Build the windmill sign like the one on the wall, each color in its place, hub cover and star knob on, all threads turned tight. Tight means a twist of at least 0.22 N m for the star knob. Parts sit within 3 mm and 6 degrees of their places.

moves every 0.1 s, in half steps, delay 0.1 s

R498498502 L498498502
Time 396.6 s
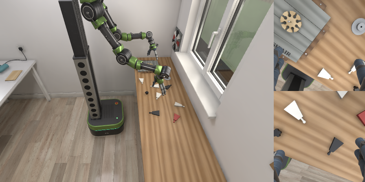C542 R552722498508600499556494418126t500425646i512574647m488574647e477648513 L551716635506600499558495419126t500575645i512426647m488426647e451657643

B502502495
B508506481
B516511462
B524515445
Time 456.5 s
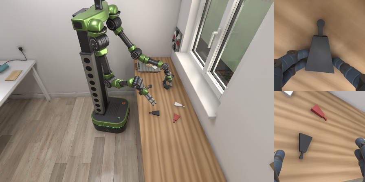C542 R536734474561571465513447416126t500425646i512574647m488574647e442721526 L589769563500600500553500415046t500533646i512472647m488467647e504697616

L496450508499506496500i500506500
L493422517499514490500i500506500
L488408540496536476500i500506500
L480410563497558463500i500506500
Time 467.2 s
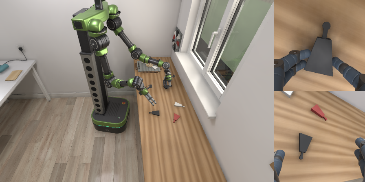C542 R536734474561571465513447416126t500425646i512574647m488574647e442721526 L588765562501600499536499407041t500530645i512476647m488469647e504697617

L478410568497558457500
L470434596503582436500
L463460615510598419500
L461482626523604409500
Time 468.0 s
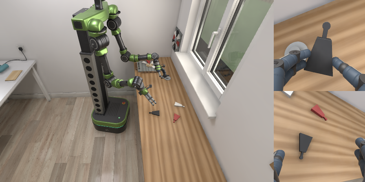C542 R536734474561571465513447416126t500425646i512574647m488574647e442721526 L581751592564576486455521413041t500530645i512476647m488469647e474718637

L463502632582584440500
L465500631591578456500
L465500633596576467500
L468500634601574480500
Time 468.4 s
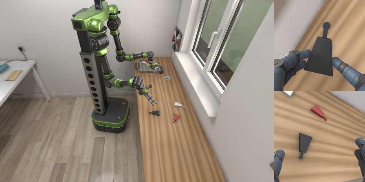C542 R536734474561571465513447416126t500425646i512574647m488574647e442721526 L576750612579559481440567457041t500530645i512476647m488469647e459722643

L468498634603576492500
L470496634602578511500
L471496631600582529500
L475494630595586547500
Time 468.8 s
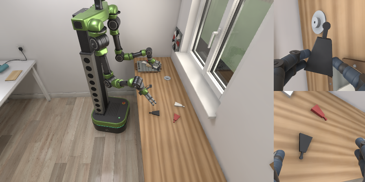C542 R536734474561571465513447416126t500425646i512574647m488574647e442721526 L571750632574565482439576523041t500530645i512476647m488469647e456722645

L478494627589590560500
L477492625579596569500
L479492622569600572500
L479496616554600571500
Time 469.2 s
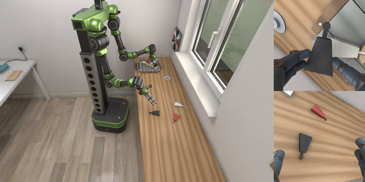C542 R536734474561571465513447416126t500425646i512574647m488574647e442721526 L566751651543590489449534579041t500530645i512476647m488469647e467720645

L482502607542592566500
L485508583528574554500
L489512558519552538500
L493510532509530522500
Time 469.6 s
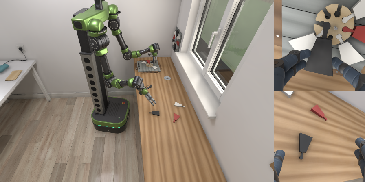C542 R536734474561571465513447416126t500425646i512574647m488574647e442721526 L563752667507600497486503599041t500530645i512476647m488469647e477717647

L497504516
hold
hold
hold
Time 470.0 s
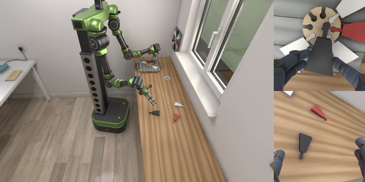C542 R536734474561571465513447416126t500425646i512574647m488574647e442721526 L562753670500600500495500600041t500530645i512476647m488469647e479717647

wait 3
L497500499
hold
hold
L506500498500498500500
L515500500500496500500
L530500501499492498500
L543504503499490498500
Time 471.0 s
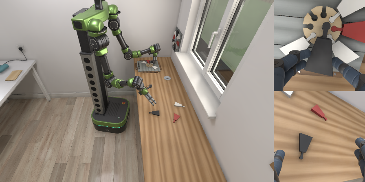C542 R536734474561571465513447416126t500425646i512574647m488574647e442721526 L563753670500600500494500600041t500530645i512476647m488469647e480716647

L543516503499490498500
L534530502
L519540500
L508544499
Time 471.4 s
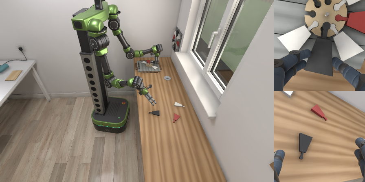C542 R536734474561571465513447416126t500425646i512574647m488574647e442721526 L569754670501600500490500599041t500530645i512476647m488469647e486714648

L502538499
L500528500
L498518501
L498512501
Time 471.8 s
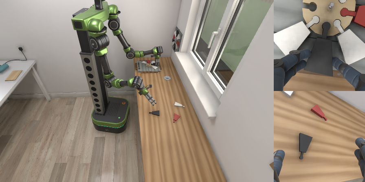C542 R536734474561571465513447416126t500425646i512574647m488574647e442721526 L570762670501600500489500599041t500530645i512476647m488469647e486714648

L496506501500498500500
L499504503
hold
L500500500
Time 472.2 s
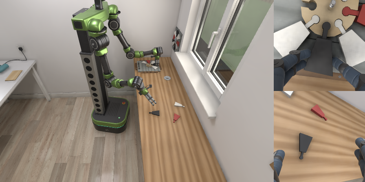C542 R536734474561571465513447416126t500425646i512574647m488574647e442721526 L570763670501600500489500599041t500530645i512476647m488469647e486714648

L499500498m500508498
L499500496
L497502499
L498502501
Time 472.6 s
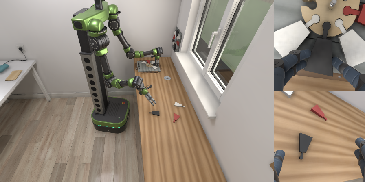C542 R536734474561571465513447416126t500425646i512574647m488574647e442721526 L571764670501600500488500599040t500530645i512476647m488469646e486714648

hold
hold
L498500501
hold
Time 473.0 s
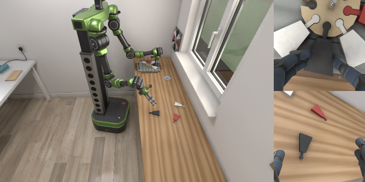C542 R536734474561571465513447416126t500425646i512574647m488574647e442721526 L571764670501600500488500599040t500530645i512477647m488469646e486714648

hold
L498500501
L498502501t500494499i500505499m500505499
L498504501t500498500i500502500m500502500
L498504501t500501500i500499500m500499500
L498504501t500502500i500498500m500498500
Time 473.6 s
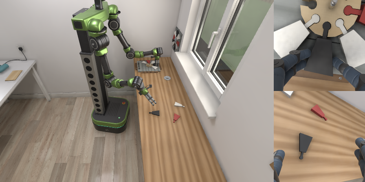C542 R536734474561571465513447416126t500425646i512574647m488574647e442721526 L571765670501600500488500599042t500531645i512476647m488469646e486714648

L498500501t500503500i500497500m500497500
L498490501t500504500i500496500m500496500
L498478501i500489500
L500466500m500499500
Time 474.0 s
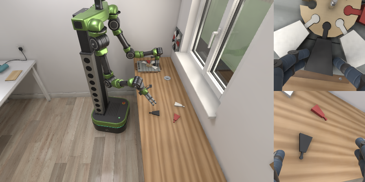C542 R536734474561571465513447416126t500425646i512574647m488574647e442721526 L570765670501600500488500599049t500535645i512472647m488465646e486714648

L504462501i500494500
L523470507
L545480515498498501500t500504500i500496500m500496500
L575486524498496501500i500496500
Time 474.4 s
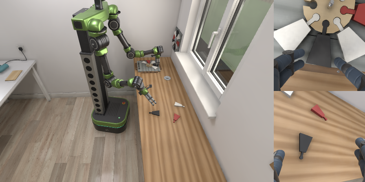C542 R536734474561571465513447416126t500425646i512574647m488574647e442721526 L572760670501600500488500599054t500536645i512465647m488465646e487713648

L596486530498494501500t500504500i500496500
L598486531498494501500t500502500
L584484527498494501500
L556488518497496499500
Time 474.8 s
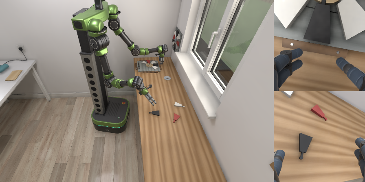C542 R536734474561571465513447416126t500425646i512574647m488574647e442721526 L586758675500600499485501599062t500540645i512461647m488461646e501705650

L532490509
hold
hold
hold
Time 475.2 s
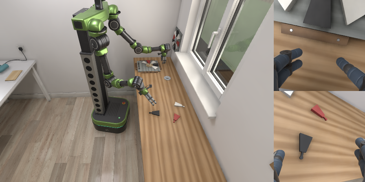C542 R536734474561571465513447416126t500425646i512574647m488574647e442721526 L592757676500600498484502599062t500540645i512461647m488461646e508699652

hold
B500499499
B502492490
B505478474
B508462455
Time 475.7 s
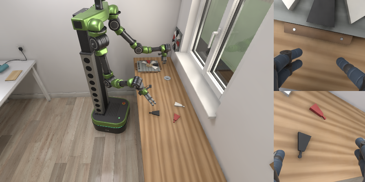C542 R534733471560571463511447416126t500425646i512574647m488574647e441721525 L594757672500600497485503599063t500540645i512461647m488461646e509699650

L498494488 B510450442
B511444435
B510444435
B509451442
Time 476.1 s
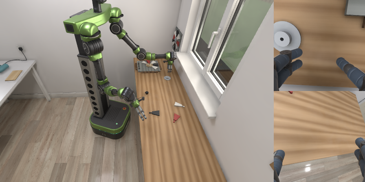C542 R513734431554571454497447415126t500425646i512574647m488574647e431721504 L604757620500600498502502600063t500540645i512461647m488461646e516699617

B507464456
B504480475
B502491487
B507488482
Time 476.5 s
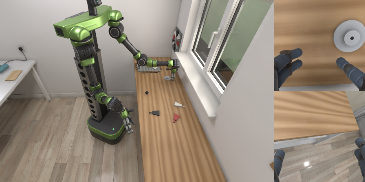C542 R493734408549571449488448416126t500425646i512574647m488574647e419721487 L605756586500600499513501599063t500540645i512461647m488461646e518699588

B515475465
B522459448
B526450437
R493510482502500499500 B527447434
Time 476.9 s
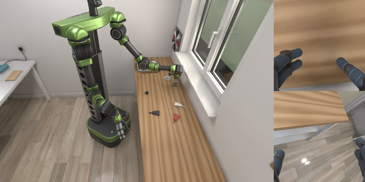C542 R482732396544570444481446418126t500425646i512574647m488574647e413721477 L608758563499600497521504598063t500541645i512461647m488461646e521699569

B525451438
R497490514 B520461450
B513476467
B505491486
